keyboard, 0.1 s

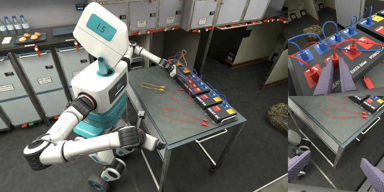R 35 661 486, 30 78 55, 88 0 -48, 128. L 375 857 1233, 82 56 -11, -13 0 -99, 15. Base. Camera 1728, 1 64 77, 100 -1 0

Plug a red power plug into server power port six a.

L> z11
